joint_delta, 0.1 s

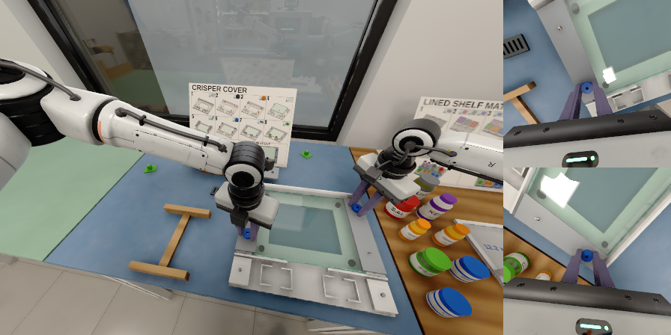R joints 87 63 -95 107 -93 83 112, 436 -317 45, 0 0 -100, 93 37 0, 26. L joints 101 14 -110 111 95 -71 -109, 349 17 47, 0 0 -100, -39 -92 0, 26. Torso joints 375. Base. Camera 152 2 497, 71 2 -71, 2 -100 0

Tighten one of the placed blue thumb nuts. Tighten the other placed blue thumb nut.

R504499497499501503766474 L494501506495502492231474 B500500500
